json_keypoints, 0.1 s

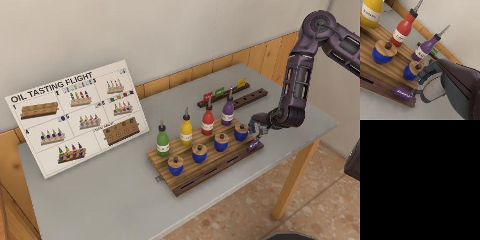R 408 -15 88, 6 -3 -100, 91 -42 6, 17, tips 12 24 104, 19 54 106, 6 54 105, -8 34 51, -18 33 47. Base. Camera 140 679 766, 51 -55 -66, -73 -68 0
{"arm": {"points": [401.8, -11.8, 207.6, 391.6, -7.6, 86.7, 425.4, -23.1, 89.0], "thumb": [12.3, 24.3, 104.2], "index": [19.3, 54.0, 106.0], "middle": [5.6, 54.3, 105.3], "ring": [-8.5, 33.9, 51.3], "little": [-18.1, 33.0, 46.8]}, "base": [0.0, 0.0, 0.000]}

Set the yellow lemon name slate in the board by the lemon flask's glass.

{"arm": {"points": [427.7, -43.7, 237.1, 416.9, -39.7, 116.2, 450.9, -54.6, 118.4], "thumb": [12.2, 24.9, 104.2], "index": [20.3, 54.0, 105.1], "middle": [5.5, 54.8, 105.3], "ring": [-8.2, 34.1, 54.4], "little": [-17.8, 32.5, 48.5]}, "base": [0.2, 0.0, 0.000]}
